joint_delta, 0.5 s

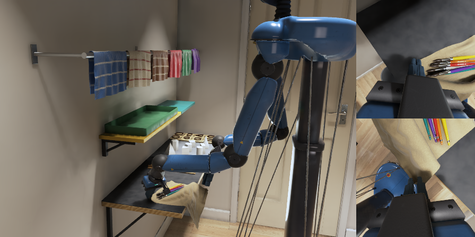R joints -17 -21 107 14 -68 -40, 335 -84 781, 22 30 -93, 81 -59 0, 12. L joints 0 9 75 23 -64 -50, 570 139 790, 36 -35 -86, -69 -72 0, 2. Torso joints 738. Base. Camera 106 1441 1468, 24 -95 -22, -97 -25 2

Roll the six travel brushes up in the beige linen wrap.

R502494522500489506519 L500500500500500500499
